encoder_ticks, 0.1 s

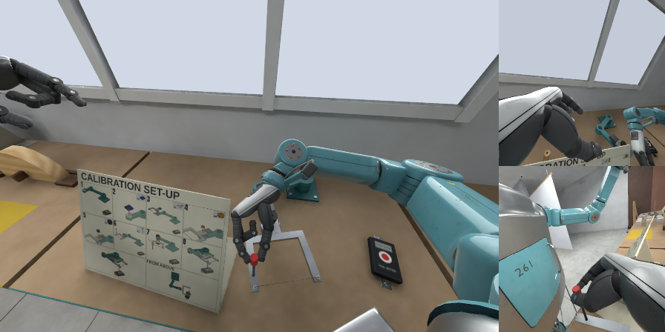R joints 69 51 -68 117 131 -69 -5, 279 -84 215, -79 20 -58, 23 97 2, 2, tips 15 36 124, 15 61 125, 7 45 63. L joints 81 36 -20 83 104 -95 37, 499 172 452, -41 -71 -58, -87 50 0, 43, tips 15 -7 124, 15 -87 126, 6 -43 74. Torso joints 285. Base. Head -20 40. Camera 157 -29 549, 72 -26 -64, -34 -94 0
2836,2624,1270,3375,3541,1266,1996,2,15,36,124,15,61,125,7,45,63,2972,2455,1824,2998,3229,968,2473,43,15,-7,124,15,-87,126,6,-43,74,285,0,0,2048,1820,2504

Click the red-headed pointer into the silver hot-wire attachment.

2836,2624,1270,3376,3541,1266,1996,0,18,49,120,18,47,120,7,45,63,2972,2455,1824,2998,3229,968,2473,43,15,-7,124,15,-87,126,6,-43,73,285,0,0,2048,1821,2504
